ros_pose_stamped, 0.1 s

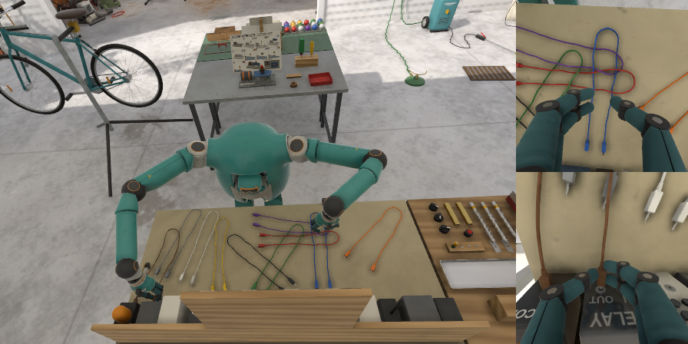R 609 -390 909, 9 7 -99, -9 99 6, 6, tips 0 -13 145, 12 10 147, -12 10 147. L 370 312 994, -22 -5 -97, -2 100 -5, 22, tips 0 20 145, 12 -19 146, -12 -19 146. Base. Camera 978 149 2038, -67 -8 -74, -2 100 -10
right_pose: {position: {x: 0.6089, y: -0.3901, z: 0.9094}, orientation: {x: -0.044, y: 0.997, z: 0.033, w: 0.047}}
right_gripper: {position: 0.0058}
right_thumb: {thumb_x: 0.0000, thumb_y: -0.0128, thumb_z: 0.1445}
right_index: {index_x: 0.0115, index_y: 0.0099, index_z: 0.1465}
right_middle: {middle_x: -0.0115, middle_y: 0.0105, middle_z: 0.1466}
left_pose: {position: {x: 0.3705, y: 0.3116, z: 0.9944}, orientation: {x: 0.006, y: -0.994, z: 0.026, w: 0.110}}
left_gripper: {position: 0.0218}
left_thumb: {thumb_x: 0.0000, thumb_y: 0.0201, thumb_z: 0.1452}
left_index: {index_x: 0.0115, index_y: -0.0188, index_z: 0.1462}
left_middle: {middle_x: -0.0115, middle_y: -0.0188, middle_z: 0.1462}
base: {forward: 0.0000, left: 0.0000, turn_left: 0.000}

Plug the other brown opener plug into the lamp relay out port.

right_pose: {position: {x: 0.6139, y: -0.3901, z: 0.9076}, orientation: {x: -0.043, y: 0.997, z: 0.032, w: 0.047}}
right_gripper: {position: 0.0000}
right_thumb: {thumb_x: 0.0000, thumb_y: 0.0065, thumb_z: 0.1350}
right_index: {index_x: 0.0115, index_y: -0.0063, index_z: 0.1387}
right_middle: {middle_x: -0.0115, middle_y: -0.0060, middle_z: 0.1387}
left_pose: {position: {x: 0.3704, y: 0.3115, z: 0.9944}, orientation: {x: 0.005, y: -0.994, z: 0.026, w: 0.110}}
left_gripper: {position: 0.0219}
left_thumb: {thumb_x: 0.0000, thumb_y: 0.0202, thumb_z: 0.1451}
left_index: {index_x: 0.0115, index_y: -0.0190, index_z: 0.1463}
left_middle: {middle_x: -0.0115, middle_y: -0.0190, middle_z: 0.1463}
